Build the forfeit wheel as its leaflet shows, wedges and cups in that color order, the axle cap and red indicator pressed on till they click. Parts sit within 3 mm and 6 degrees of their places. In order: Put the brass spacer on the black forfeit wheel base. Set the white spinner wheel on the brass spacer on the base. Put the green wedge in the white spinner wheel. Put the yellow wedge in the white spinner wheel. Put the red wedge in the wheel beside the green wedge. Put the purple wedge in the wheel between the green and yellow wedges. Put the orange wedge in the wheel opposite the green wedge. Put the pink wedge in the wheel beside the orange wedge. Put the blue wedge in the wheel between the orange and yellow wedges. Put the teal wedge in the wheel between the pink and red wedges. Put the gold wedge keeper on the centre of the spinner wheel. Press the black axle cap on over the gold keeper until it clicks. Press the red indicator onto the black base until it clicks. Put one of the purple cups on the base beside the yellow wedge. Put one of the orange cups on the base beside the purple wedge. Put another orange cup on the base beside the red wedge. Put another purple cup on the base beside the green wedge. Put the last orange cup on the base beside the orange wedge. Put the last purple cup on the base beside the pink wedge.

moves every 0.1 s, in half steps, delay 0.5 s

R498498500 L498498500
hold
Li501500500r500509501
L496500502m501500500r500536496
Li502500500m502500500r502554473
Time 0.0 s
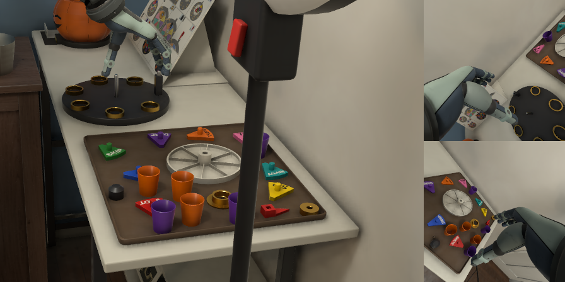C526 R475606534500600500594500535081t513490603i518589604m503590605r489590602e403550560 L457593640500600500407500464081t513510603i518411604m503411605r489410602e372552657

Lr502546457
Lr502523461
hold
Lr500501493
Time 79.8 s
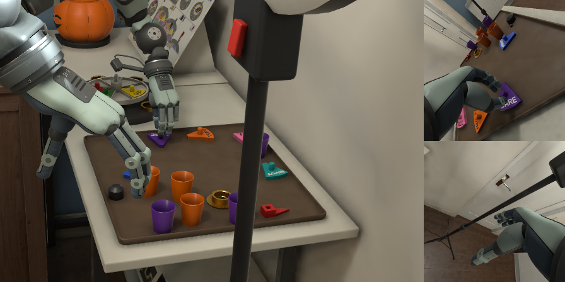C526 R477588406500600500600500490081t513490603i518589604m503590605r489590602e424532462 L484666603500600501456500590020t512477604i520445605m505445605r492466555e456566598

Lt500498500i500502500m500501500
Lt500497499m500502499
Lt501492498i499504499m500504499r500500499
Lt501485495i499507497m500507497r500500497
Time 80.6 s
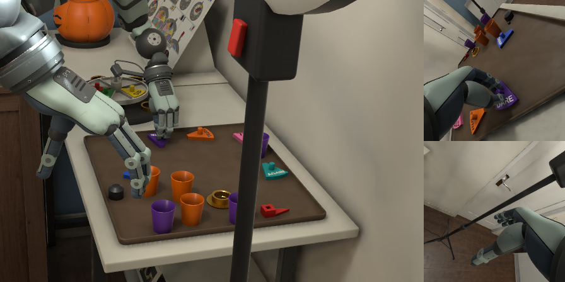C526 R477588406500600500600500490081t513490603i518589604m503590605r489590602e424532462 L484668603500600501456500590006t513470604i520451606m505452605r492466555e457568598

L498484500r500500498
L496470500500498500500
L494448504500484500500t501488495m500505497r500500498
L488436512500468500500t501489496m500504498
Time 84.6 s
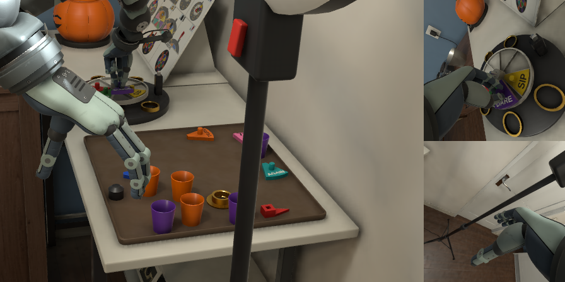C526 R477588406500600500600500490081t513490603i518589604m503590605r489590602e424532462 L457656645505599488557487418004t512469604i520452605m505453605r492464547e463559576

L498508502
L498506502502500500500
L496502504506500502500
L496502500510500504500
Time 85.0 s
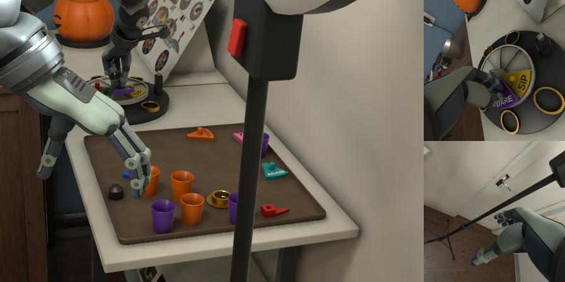C526 R477588406500600500600500490081t513490603i518589604m503590605r489590602e424532462 L457657645512597480564477427003t513469604i520452605m506453605r492464547e459557583

L498504498514500505500
L500504494518500505500
L500504492518500505500
L500502494512500504500
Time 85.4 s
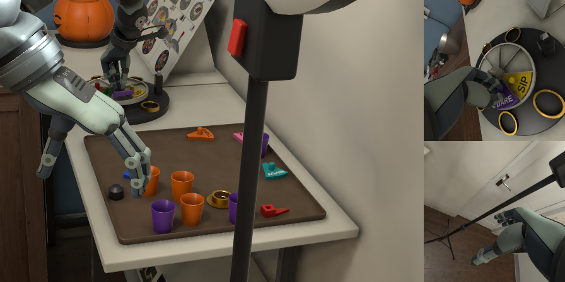C526 R477588406500600500600500490081t513490603i518589604m503590605r489590602e424532462 L456659647512597481565477428003t513469604i520452605m506453605r492464547e459558585

L498500498t501488496
hold
hold
Lt502488496i498508497
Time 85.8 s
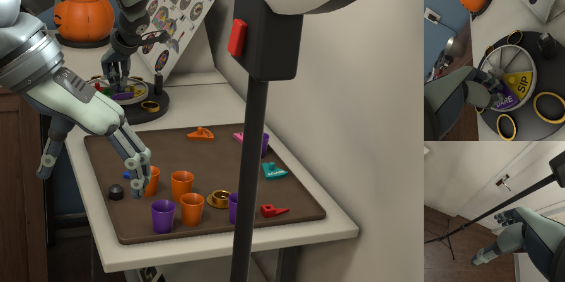C526 R477588406500600500600500490081t513490603i518589604m503590605r489590602e424532462 L457660646509599491566487426004t513469604i520452605m506453605r492464547e463561579

hold
Lt501494498i499504498m500502499
Lt499500500i500501500m500501500
Lt500501500i500499500m500499500
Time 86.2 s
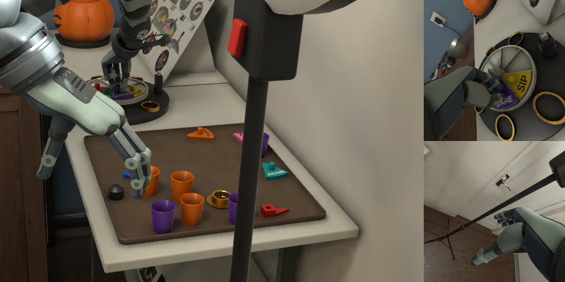C526 R477588406500600500600500490081t513490603i518589604m503590605r489590602e424532462 L457660646508599493566489426003t512469604i520452605m506453605r492464547e463561578

hold
Lt500501500i500499500m500498500
Li500499500m500498500
Lt500504500i500496500m500495500
hold
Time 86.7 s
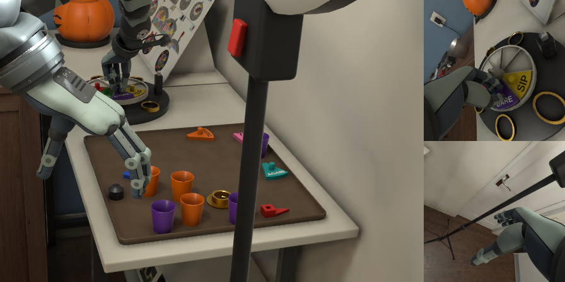C526 R477588406500600500600500490081t513490603i518589604m503590605r489590602e424532462 L457660646508599493566489426006t512471604i520451605m506453605r492464547e463561578

Lt500502500i500498500m500497500
Lt500501500m500498500r500501504
L498492498
L498480498i500499500r500501504
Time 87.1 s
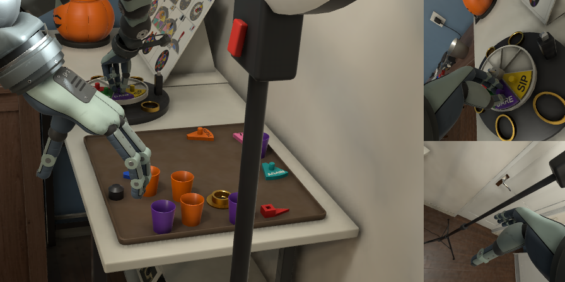C526 R477588406500600500600500490081t513490603i518589604m503590605r489590602e424532462 L457660646508599493566489426009t512472604i520449605m506451605r492464547e463561578

L504464494500504500500t500501500r500501504
L516446489502512498500m500499501r500501504
L535450473504526498500t500503500i499498500m500498501r500501504e496476444
L558470456506546500500e507492426
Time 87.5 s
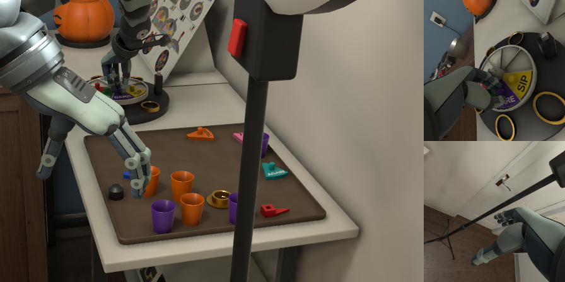C526 R477588406500600500600500490081t513490603i518589604m503590605r489590602e424532462 L457660646508599493566489426015t512474604i520447605m506447605r492465550e463561578

L574492445508558500500m500498500e513504422
L580502441508562500500e511508428
L580506441506562500500e507508436
L578506443506562500500e504512444
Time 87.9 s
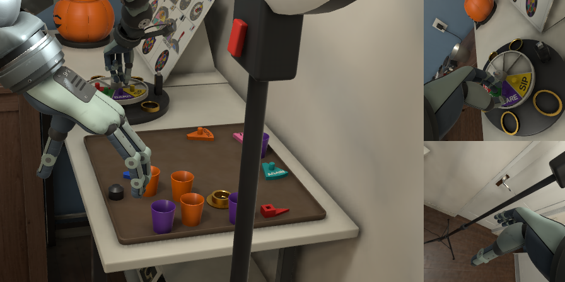C526 R477588406500600500600500490081t513490603i518589604m503590605r489590602e424532462 L460651643508599493559490420017t512475604i520446605m506446605r492466554e462556571

L578504443506562500500e504514450
L580504443504562500500e504514456
L580506443504562500500
L580508443504562502500
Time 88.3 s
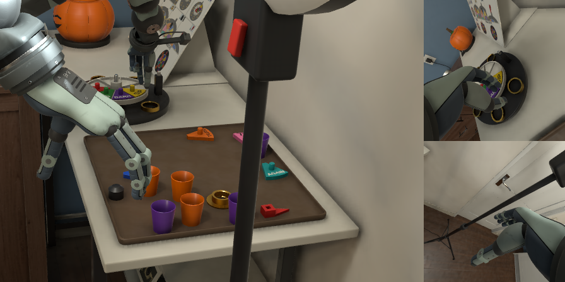C526 R477588406500600500600500490081t513490603i518589604m503590605r489590602e424532462 L477651631505600496519495402020t512477604i519444605m506444605r492466555e464557556

L568520451504554502500
L549538466502540500500
L529548479500524500500
L510540492500510500500
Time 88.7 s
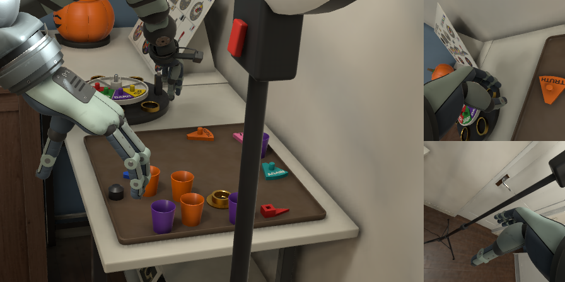C526 R477588406500600500600500490081t513490603i518589604m503590605r489590602e424532462 L496652617502600499468500405020t512477604i519444605m506444605r492466555e464560546

L500524498
L498508500500500498500
hold
L496498502
